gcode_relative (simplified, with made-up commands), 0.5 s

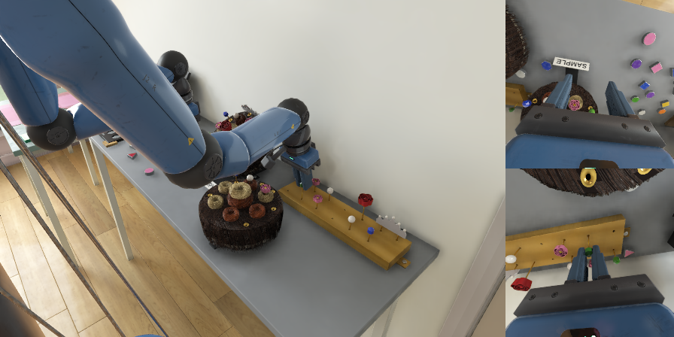R 612 -61 83, 26 1 -96, -6 100 -1, 13. L 428 236 147, 7 0 -100, -5 100 0, 63. Camera 59 -595 620, 49 68 -54, 80 -59 -2

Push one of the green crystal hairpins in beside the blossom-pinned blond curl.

T1 G91 G1 X-43.6 Y-13.5 Z68.4 A0.0 B0.0 C0.0 S8.3
